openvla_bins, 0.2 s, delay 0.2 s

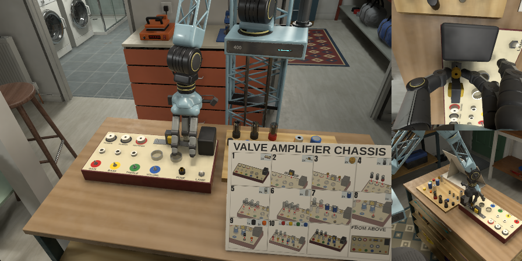R -24 13 978, 4 82 57, -17 57 -80, 17, tips 0 -23 175, 30 98 175, 0 18 177, -30 98 175. Base. Camera 708, -5 -79 -61

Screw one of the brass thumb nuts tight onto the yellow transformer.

127 130 129 127 127 129 4 128 128 128 128 128 128 128 128 128 128 128 128 128 128 128
